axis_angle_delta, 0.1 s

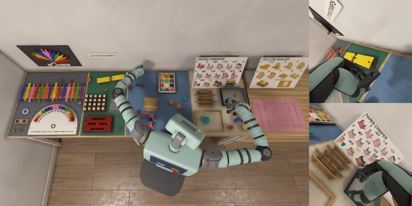R 537 -292 186, 0 1 -100, 92 39 0, 30, tips 13 18 104, 20 60 105, 6 61 105. L 531 545 78, 0 0 -100, 13 -99 0, 13, tips 12 -26 104, 21 -51 106, 5 -52 105. Base. Camera -108 66 1420, 34 13 -93, 36 -93 0

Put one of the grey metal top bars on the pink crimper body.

right position: 2.6 -1.0 -0.6; rotation: -0.05 -0.04 -1.00 9.0; gripper: 3.0; thumb: 0.0 0.0 0.0; index: 0.0 0.0 0.0; middle: 0.0 -0.1 0.0
left position: -0.1 -0.2 2.1; rotation: -0.01 0.01 -1.00 9.1; gripper: 0.0; thumb: 0.3 -2.1 -0.8; index: -0.2 1.1 -0.4; middle: -0.1 0.9 -0.4
base: 0.0 0.0 0.0
